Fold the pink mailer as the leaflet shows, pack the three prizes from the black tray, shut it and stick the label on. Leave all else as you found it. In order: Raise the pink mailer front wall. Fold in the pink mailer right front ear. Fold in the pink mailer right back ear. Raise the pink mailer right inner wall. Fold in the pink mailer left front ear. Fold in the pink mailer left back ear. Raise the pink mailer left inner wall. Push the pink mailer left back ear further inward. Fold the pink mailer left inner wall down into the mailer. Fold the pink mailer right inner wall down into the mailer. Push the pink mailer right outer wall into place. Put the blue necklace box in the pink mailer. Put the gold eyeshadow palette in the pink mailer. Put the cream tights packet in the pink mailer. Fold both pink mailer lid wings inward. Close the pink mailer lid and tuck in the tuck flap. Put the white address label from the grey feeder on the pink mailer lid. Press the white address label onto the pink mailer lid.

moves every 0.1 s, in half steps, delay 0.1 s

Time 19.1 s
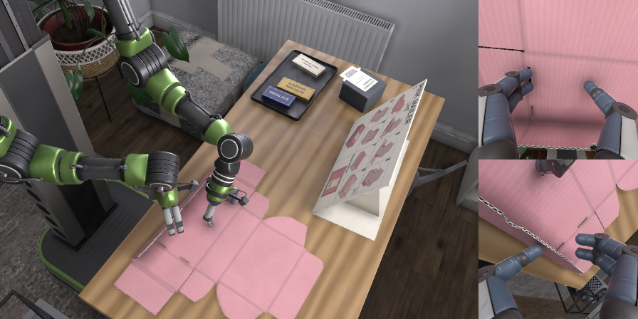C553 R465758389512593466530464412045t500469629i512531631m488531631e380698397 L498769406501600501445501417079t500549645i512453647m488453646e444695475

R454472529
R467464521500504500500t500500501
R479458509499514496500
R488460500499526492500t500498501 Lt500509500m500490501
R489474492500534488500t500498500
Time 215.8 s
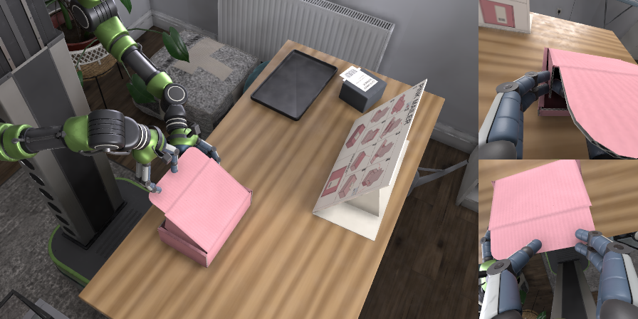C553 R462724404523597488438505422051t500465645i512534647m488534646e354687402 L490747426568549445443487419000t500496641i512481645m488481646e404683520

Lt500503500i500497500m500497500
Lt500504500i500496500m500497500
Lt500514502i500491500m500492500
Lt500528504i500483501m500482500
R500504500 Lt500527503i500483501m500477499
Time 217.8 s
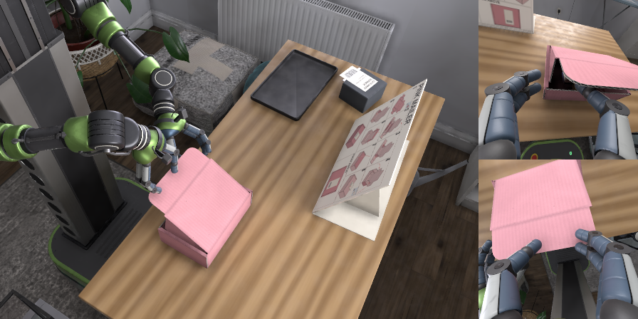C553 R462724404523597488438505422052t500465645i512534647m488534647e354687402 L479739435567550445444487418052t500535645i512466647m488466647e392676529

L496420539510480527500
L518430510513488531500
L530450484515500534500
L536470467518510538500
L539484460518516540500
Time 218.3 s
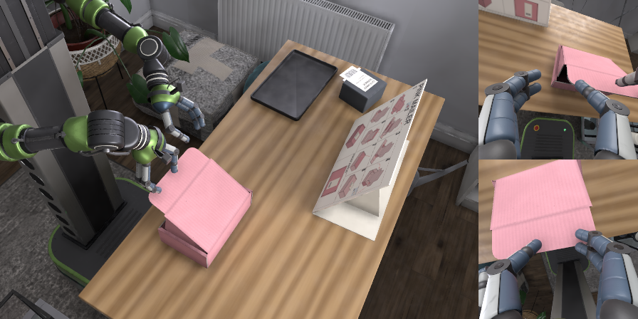C553 R462724404523596488438505421052t500465645i512534647m488534647e354687402 L477722442561567457455484412052t500535645i512466647m488466647e384670531

L543496451515522534500
L554506438510530527500
R498512500 L559520423503536520500
R492524503502500502500 L566530414498542516500
R489536506503500504500 L566540410496544513500
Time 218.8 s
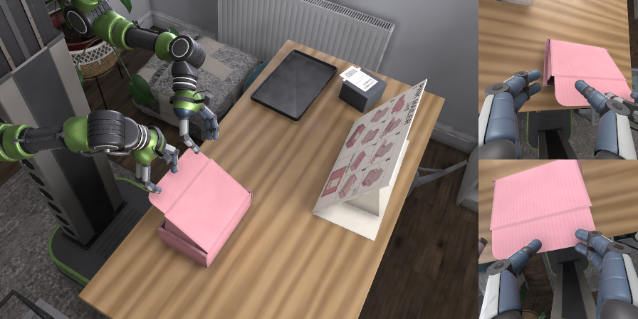C553 R462725404523597488438505422052t500465645i512534647m488534646e353687402 L487722430535583456444481420052t500535645i512466647m488466647e404685513

R487542506503500504500 L566542410496546511500
R485544508503498504500 L565544408496544511500
R485544508505498503500 L565544408496544511500
R483546509 L559552408496542511500
R485548506505500503500 L552564412495538509500
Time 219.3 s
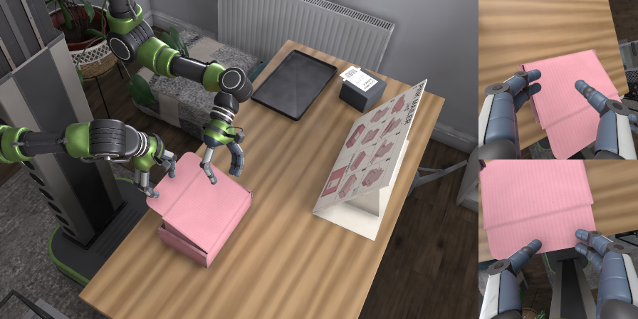C553 R459733406520597490438505421052t500465645i512534647m488534647e351687402 L502731409510583446422473444052t500535645i512466647m488466647e436690494

R485552508505500503500 L536578414497530508500
R485552508505500503500 L523594420501524506500
R487544508503500504500 L511584438503518504500
L503552465
hold
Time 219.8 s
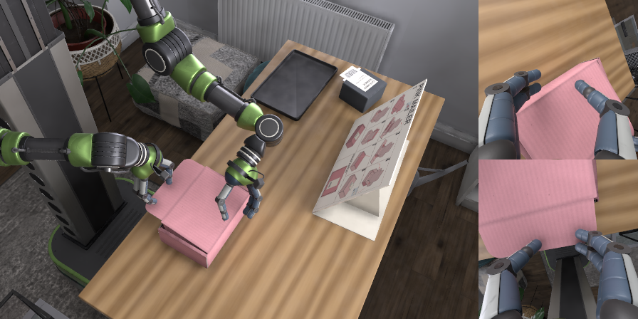C553 R456743407517598493438505421052t500465645i512534647m488534647e350686402 L510748390492583444413467464052t500535645i512466647m488466647e462682475

hold
hold
R498502500
hold
L500508500
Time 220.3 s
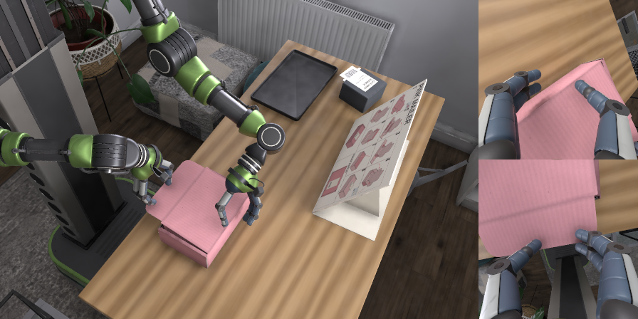C553 R456745407517598493438505421052t500465645i512534647m488534647e350686402 L509751389491583445412467465052t500535645i512466647m488466647e464681473

Rm500500501 L502516500
L500522500
L500524500
L500522500
L500518500
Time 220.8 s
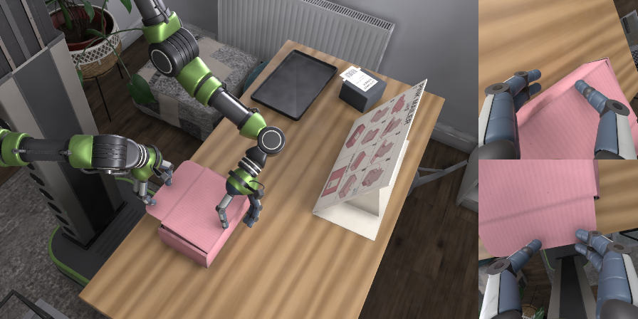C553 R456745407517598493438505422052t500465645i512534647m488534647e350686402 L510754389491583445412467465052t500535645i512466647m488466647e466680472

R498514502502500502500m500500499 L498518502500500500500
R494534503505500503500
R493554505507500507500 L496516501t500498501
R491562505507500507500 Lt500497501
R489564506505500507500 Lt500496501
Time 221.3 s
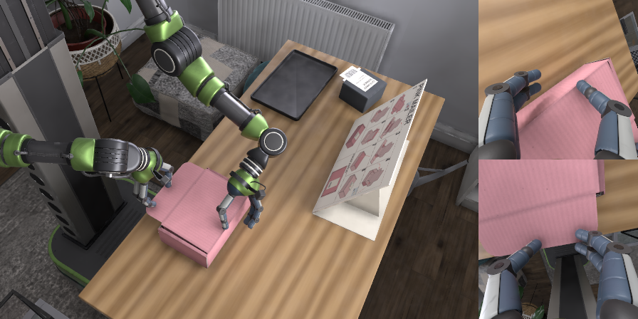C553 R455749408515599495438505422051t500465645i512534647m488534646e351686402 L510755389490582443413465466055t500538645i512466647m488466647e468679471

R487564506
R487566506 Lt500495500
R492566503
R496552501i500502501 Lt500495500
R500530500 Lt500495500
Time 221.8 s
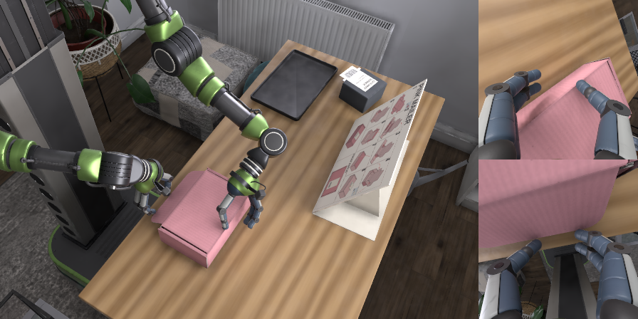C553 R453763409511599497438504422051t500465645i512533646m488534646e353687402 L510755389489582443413465466054t500537645i512466647m488466647e468679471

Lt500494500
hold
Ri500499499
R502504498500502500500i500499500
Rt500499501 Lt500493500
hold
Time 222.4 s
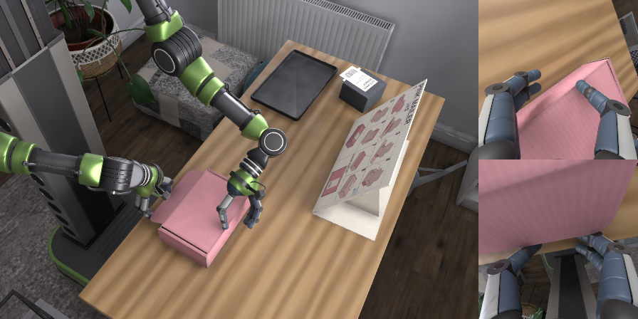C553 R453766409512599497438505422051t500465645i512534646m488534646e353687402 L510754389489582443413465466054t500536645i512466647m488466647e468679471

hold
hold
R506490497498500498500 Lt500493500
R509476493495500495500
R516456488
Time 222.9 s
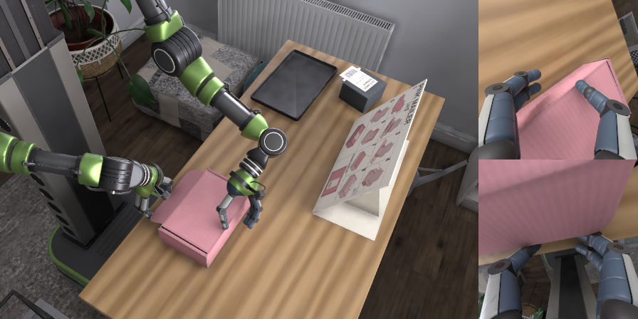C553 R453765409512599497438505422052t500464646i512534647m488534646e353687402 L510754389489582443413465466053t500536646i512466647m488466647e468679471

R526442484 Lt500493500
R537436478502502502500t500501499
R545436473505504505500
R548452471505504507500 Lt500496500
R548470471505502507500
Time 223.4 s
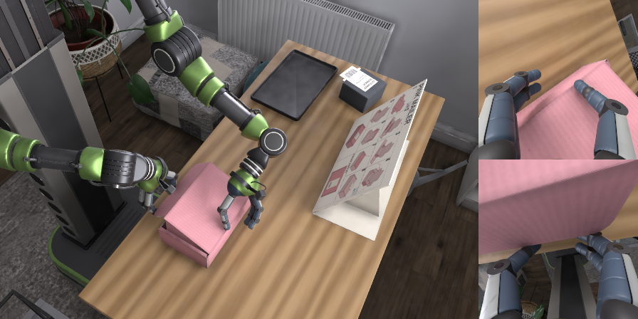C553 R459753405512599497438506421052t500464645i512534647m488534646e355688403 L510754388490581443413465465051t500534646i512466647m488466647e468679471

R547488473498502498500
R541500476488502486500
R526506484483502478500
R509510495480502477500
R498512500482500476500
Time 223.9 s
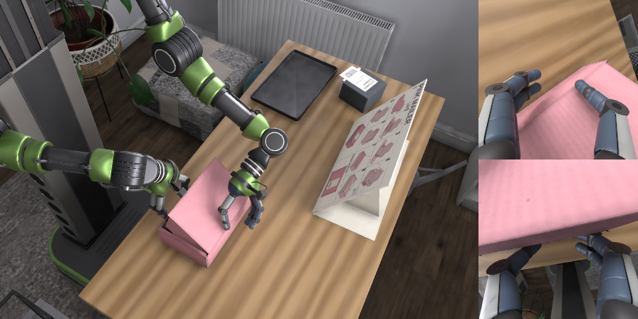C553 R467751400519598492438505421052t500465645i512534647m488534646e361689403 L511754388490581443413464465052t500535646i512466647m488466647e468679471

R494512503483500478500
R496510503
hold
R502504500498502498500
Rt500500501 Lt500495499
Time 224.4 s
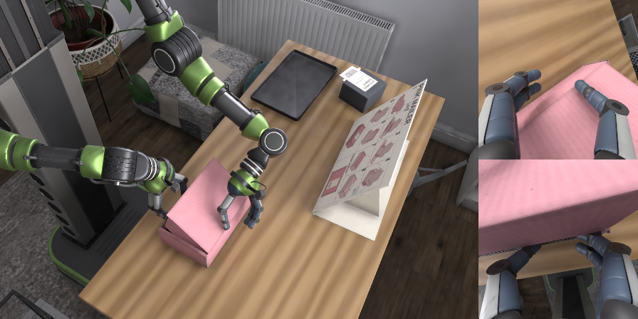C553 R467752401530594483439505421052t500465645i512534647m488534646e355688402 L510754388490581443413465465052t500535646i512466647m488466647e468679471

hold
R500502500500500500500
Lt500495500
hold
L495516505
L493502505
L492484503
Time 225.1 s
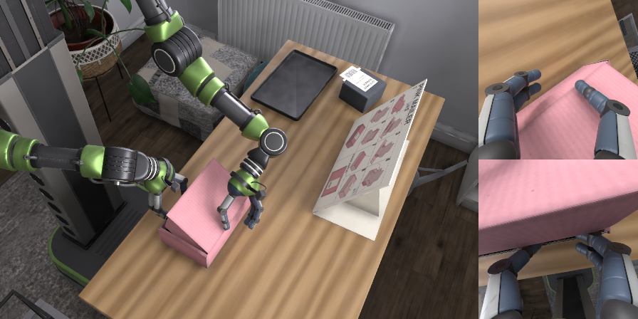C553 R467752401530594483439505421052t500465646i512534647m488534646e355688402 L510754388490582443413465465052t500535645i512466647m488466647e468679471

L492468503
R498502500 L496456503502500498500t500499500
Rt500500499 L491454509505490505500t500503500
L485456520510476513500t500504500
L480458527514468516500t500504500
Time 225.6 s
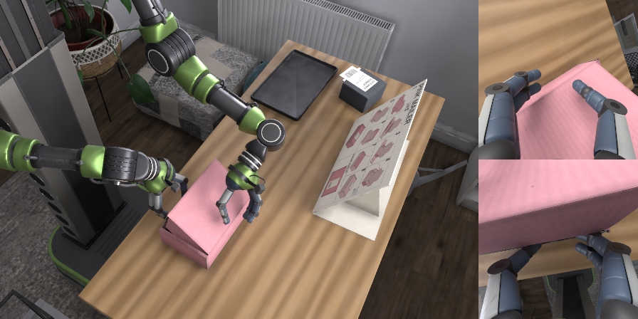C553 R467752400530594482439505421052t500465646i512534647m488534646e354688402 L509746389491583446415465461049t500532645i512466647m488466647e463682474

Ri500501500 L478458531515464518500
L478458531515464518500
L480458531513462520500
L480458529513464520500
L478464529513466518500
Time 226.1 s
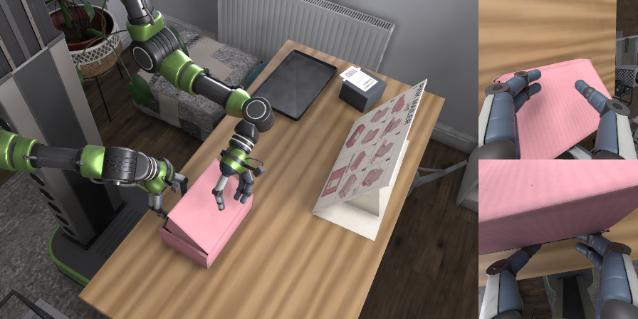C553 R467752400530594482439505421052t500465645i512533647m488534646e354688402 L505736396493588453435461435052t500535645i512466647m488466647e451687483

L472490528510476511500
Rt500500501 L467518525505488505500
Ri500502500 L469532521
L476530514
L481526511
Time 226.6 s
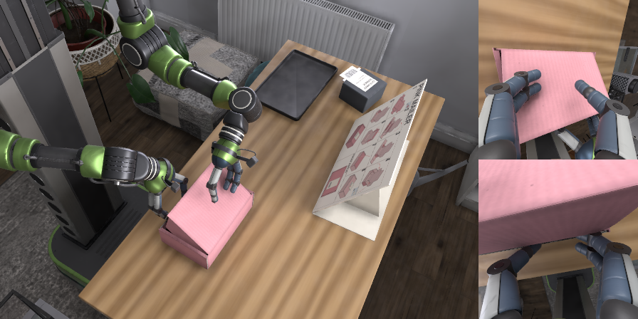C553 R467752400530594482439505421052t500465646i512534647m488534646e354688402 L499737402493590457447460425052t500535645i512466647m488467646e442689489

L481530511
Ri500501500 L479534511m500497501
L479538509m500495502
L483530507m500493503
Lm500493502
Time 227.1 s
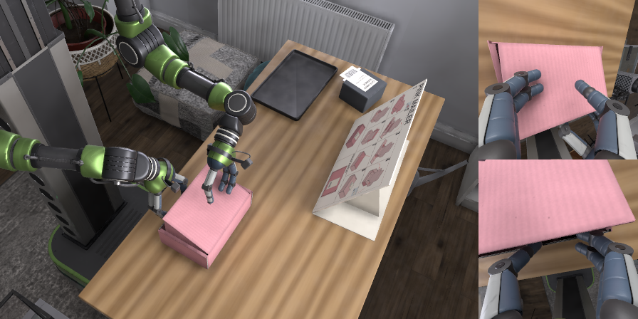C553 R467752400530594482439505421052t500465646i512535646m488534646e355688402 L496741404493590457446461425050t500535645i512466647m488470646e440690490

Ri500499500 Lm500493502
Lm500492502
Rt500499499
R498500500 Lm500491502
R487492506i500498500 L496512501500498502500m500491501
R471476512500498500500 L494514499m500490501
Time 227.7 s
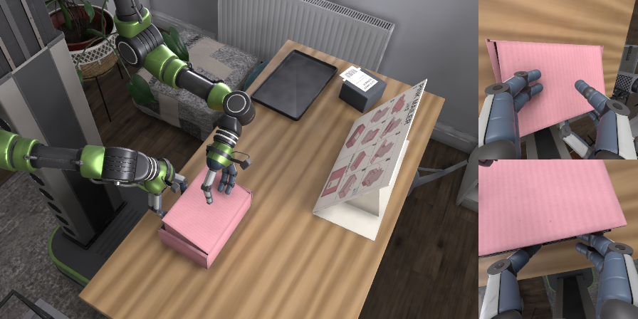C553 R467752400530594483438505421052t500465645i512535646m488534646e354688402 L496741404493590457446460425051t500535645i512466647m488469647e440690491

R455452521 L490520501500498500500
R447434526 L488524504
R459448522 L489526506
L491526505
L494522503
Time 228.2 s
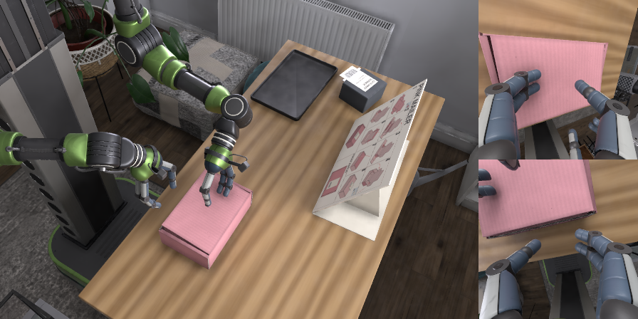C553 R459742404530594483439505421052t500464645i512534646m488534646e345685401 L494745404493590457447460425053t500535645i512466647m488463647e439690491

L496518503m500497500
R500502500 Lm500498500
Lm500499500
hold
Lm500499501
hold
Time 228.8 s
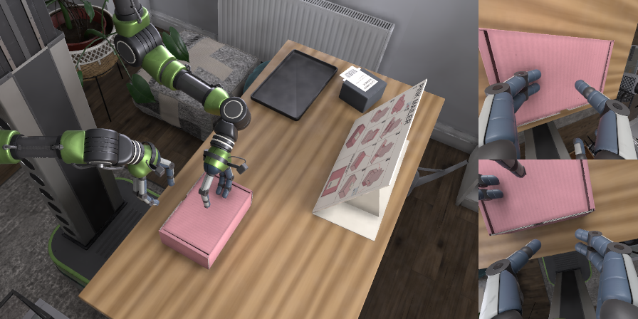C553 R458741405530594483439505421052t500464645i512534646m488534646e345685400 L494748404493590458447461425053t500535645i512466647m488464646e438690491

R498500502 L498504500t500496500i500504500m500502501
R500490500 L498492500t500490500i500510500m500512500
R500476500 L500476500500500500500t500498500i500502500m500502500
R500452498 L500448498t500490498i500508498m500508498
R498434500 L505432505t500482494i500515496m500514496
R498446500 L527450534t500496500i500505500m500505500
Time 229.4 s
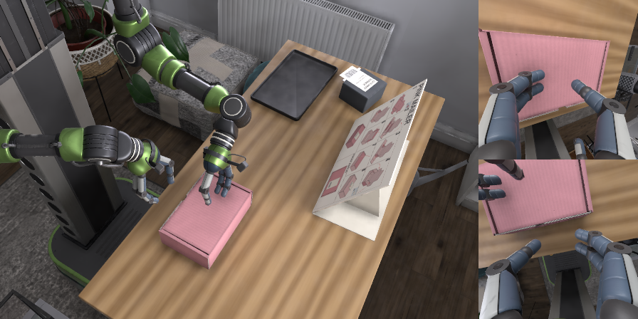C553 R458737405530594483439505421052t500464645i512534646m488534646e344685401 L494744404493590458447461425041t500529645i512472647m488470646e438690492

L554484565500500498500m500502501
L559506572498502484500
R500502502 L549512562498504470500m500499501
L537512549498506460500
L533510546500508456500i500499500
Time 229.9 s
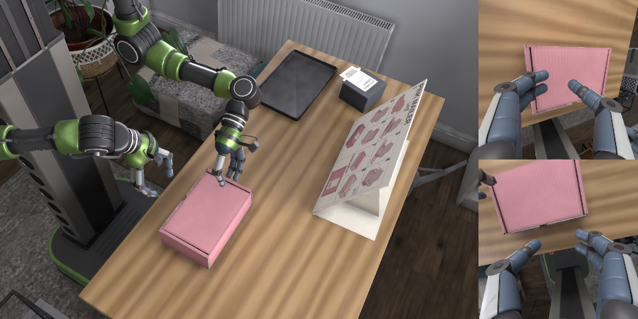C553 R458730404530594483439505421052t500464645i512534646m488534646e345685401 L503738415500590457443464426031t500524645i512477646m488476646e437690493

L533510546501510453500
L533510548501510453500
L537510547504510455500
L537512549506510457500
L539512549508512456500
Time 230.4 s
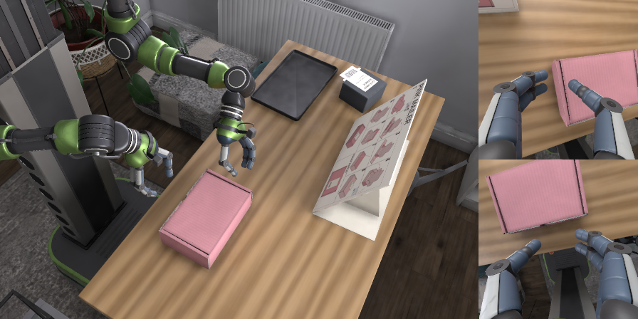C553 R458730405530594483439505421052t500464645i512534646m488534646e345685401 L512740426528585456430487430032t500525645i512476646m488476647e430690497

L538512551508514456500
L538512551510516456500
L540512551512516458500
L540512551514516460500
L540512551515518461500
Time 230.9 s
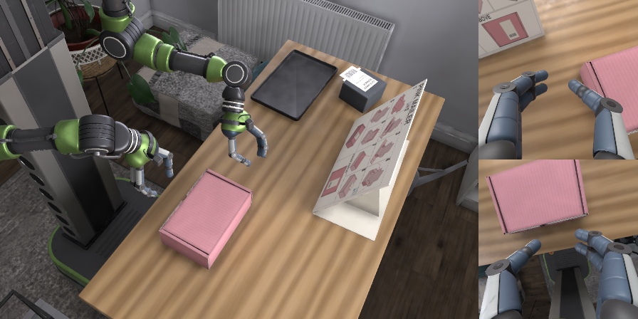C553 R458730405530594483439505421052t500464645i512534646m488534646e345685401 L522742437550575456422516439032t500525645i512476646m488476647e426690498

L540512553517518461500
L542512552517520463500
L542512552519520463500
L544512552519522465500
L542514554521522467500
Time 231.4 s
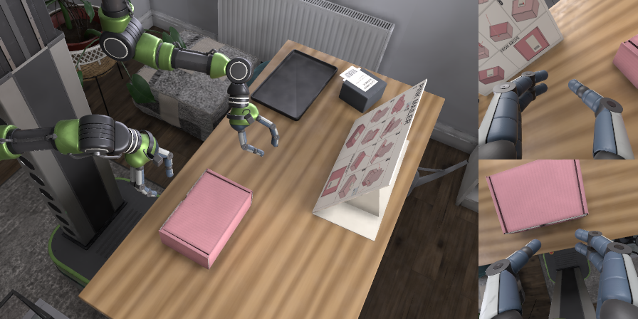C553 R458730405530594483439505421052t500464645i512534646m488534646e345685401 L532744448564563455423545454032t500525645i512476646m488476647e426690498

L542512554522524469500
L544512552522524469500
L544510552522526471500
L542512552524526472500
L544510554527528474500
